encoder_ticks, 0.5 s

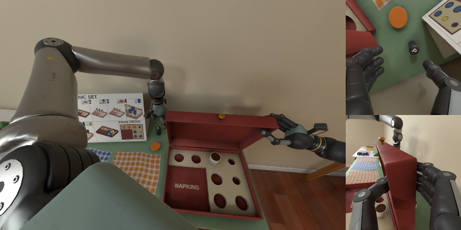R joints 54 47 -54 81 -46 61 119, 575 -104 303, -10 99 7, 97 8 22, 32, tips 0 -26 145, 23 24 147, 0 24 147, -23 25 147. L joints 115 58 -125 111 -74 8 41, 477 347 153, -1 0 -100, 14 99 0, 75, tips 0 47 145, 23 -46 147, 0 -45 146, -23 -46 147. Torso joints 775. Base. Head 32 46. Camera 124 43 683, 59 36 -72, 52 -85 0
2658,2587,1434,2967,1528,2746,3408,32,0,-26,145,23,24,147,0,24,147,-23,25,147,3358,2711,629,3310,1210,2137,2520,75,0,47,145,23,-46,147,0,-45,146,-23,-46,147,775,0,0,2048,2407,2569

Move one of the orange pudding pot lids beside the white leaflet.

2553,2655,1468,3054,1598,2793,3289,32,0,-25,144,23,24,147,0,23,146,-23,24,146,3294,2569,645,3173,1262,2166,2356,75,0,48,145,23,-46,147,0,-46,146,-23,-46,147,775,0,0,2048,2405,2568
